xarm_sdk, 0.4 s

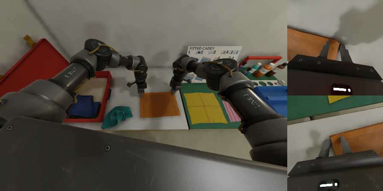R 611 -152 829, -8 -2 -100, -97 -24 8, 34. L 544 108 828, -8 -2 -100, 97 24 -8, 34. Base. Head 10 58. Camera 118 12 1499, 52 9 -85, 17 -98 0
right.set_servo_cartesian([611.0, -151.6, 828.7, 175.3, -0.1, -75.9])
right.set_gripper_position(265)
left.set_servo_cartesian([544.1, 108.4, 828.4, -175.1, 0.1, 103.9])
left.set_gripper_position(263)
base.move(0.0, 0.0, 0.0)
head.move(10.0, 58.1)

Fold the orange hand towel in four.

right.set_servo_cartesian([647.2, -144.2, 840.5, 179.6, -0.3, -75.9])
left.set_servo_cartesian([580.4, 115.9, 840.3, -179.5, -0.1, 103.9])
left.set_gripper_position(286)
